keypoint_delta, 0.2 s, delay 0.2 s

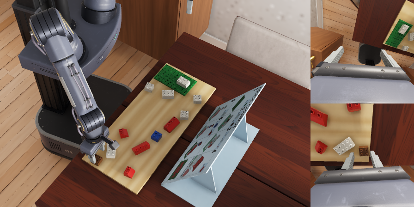R -173 1329 748, 0 100 1, -47 1 -88, 48. L 190 1144 1364, 0 100 0, -36 0 -93, 110. Base. Camera 1391, 2 81 59, 100 -3 0

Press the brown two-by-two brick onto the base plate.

R498501499499501498500500498 L500500500 B500500500
